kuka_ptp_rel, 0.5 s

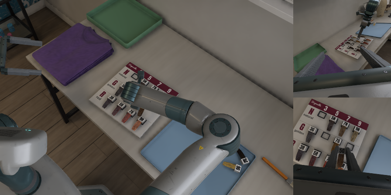R joints 102 11 -105 113 -110 72 88, 577 71 78, 41 14 -90, 32 -95 0, 27. L joints -17 48 72 132 -67 85 -26, 371 458 258, 74 -58 -34, -65 -75 -14, 128. Torso joints 563. Base. Camera 100 -334 1103, 42 34 -84, 66 -75 2

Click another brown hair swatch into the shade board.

R: PTP_REL {A1 -2.59, A2 -10.39, A3 0.11, A4 -14.08, A5 1.22, A6 3.27, A7 5.71}
R: GRIP(0.5)
L: PTP_REL {A1 0.01, A2 0.10, A3 0.02, A4 0.22, A5 -0.02, A6 -0.09, A7 0.24}
